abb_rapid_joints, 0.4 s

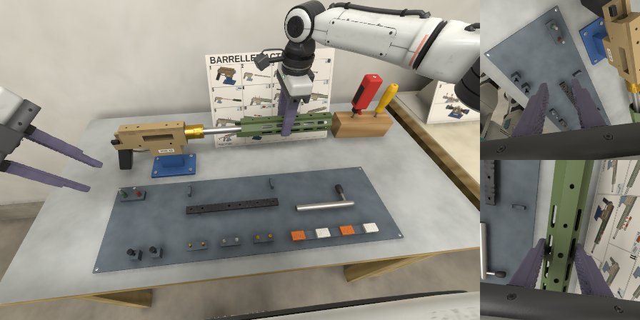R joints 95 25 -98 66 96 -87 130, 580 -180 951, 0 0 -100, 100 1 0, 46. L joints 93 79 -82 122 105 -78 -68, 399 263 1024, 17 -34 -92, 90 -32 28, 38. Torso joints 381. Base. Head -6 51. Camera 146 -8 1344, 63 -6 -78, -10 -99 0
T_ROB_R: MoveAbsJ [94.8,25.3,-97.8,65.8,96.3,-86.8,129.5], vmax, fine, tool0;
T_ROB_R: g_MoveTo 46.3;
T_ROB_L: MoveAbsJ [93.5,79.1,-81.9,122.2,104.5,-78.3,-68.2], vmax, fine, tool0;
T_ROB_L: g_MoveTo 38.5;
Set_torso [380.6];
Set_base [0.0,0.0,0.0];
Set_head [-5.9,50.9];

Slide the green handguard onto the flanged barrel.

T_ROB_R: MoveAbsJ [94.4,14.7,-97.4,60.2,96.8,-86.6,134.6], vmax, fine, tool0;
T_ROB_R: g_MoveTo 36.2;
T_ROB_L: MoveAbsJ [93.4,79.1,-82.0,122.3,104.5,-78.1,-68.2], vmax, fine, tool0;
Set_torso [381.4];
